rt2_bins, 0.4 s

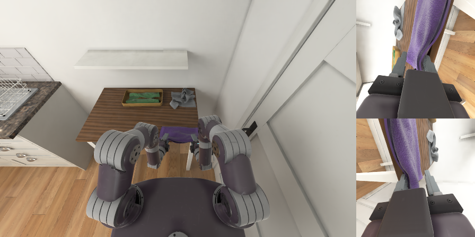R 461 -104 41, 91 20 -37, 38 0 92, 47. L 467 80 43, 89 -24 -38, -39 0 -92, 46. Base. Head 0 52. Camera 18 0 845, 61 0 -79, 0 -100 0

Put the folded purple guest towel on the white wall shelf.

0 131 128 128 126 128 128 136 133 128 128 128 128 128 138 128 128 128 128 128
